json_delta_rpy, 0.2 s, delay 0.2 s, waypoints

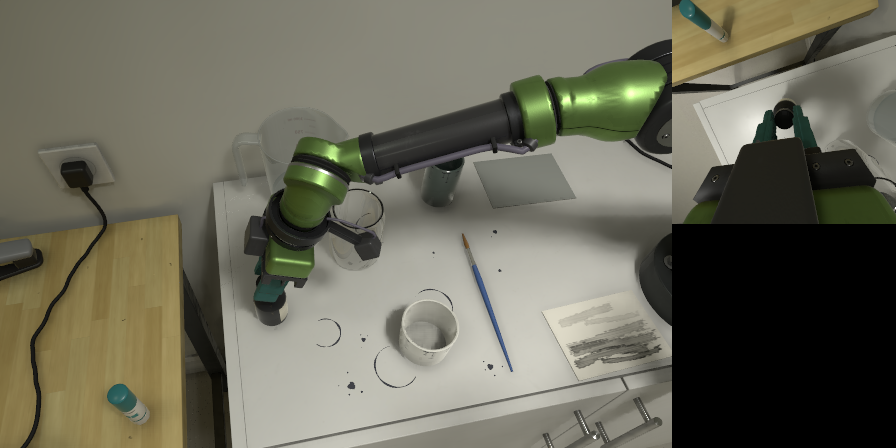R 504 385 93, 26 20 -95, 61 -79 0, 27. Camera 257 610 667, 32 -49 -81, -83 -56 2

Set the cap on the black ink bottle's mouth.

{"arm": {"position": {"x": -0.1, "y": -0.1, "z": -5.0}, "grip": 0.25}}
